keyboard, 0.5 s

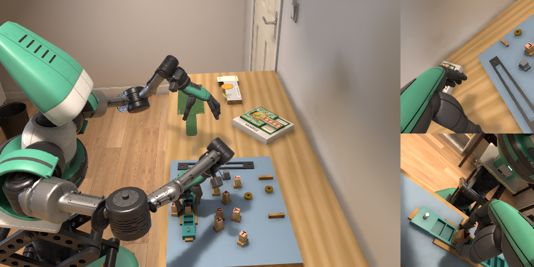R -66 832 824, 0 100 2, -100 0 -4, 16, tips 15 25 125, 15 69 126, 7 42 72, -10 39 64, -22 40 57. L -20 711 1146, 0 100 0, -100 0 -4, 96, tips 15 12 123, 21 -106 124, 4 -106 125, -13 -107 122, -28 -104 102. Base. Camera 899, -2 56 83, 100 3 0

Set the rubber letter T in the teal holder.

R> d26 r43 s18 e22 middle 0 1 1 ring 0 0 2 little -1 0 1
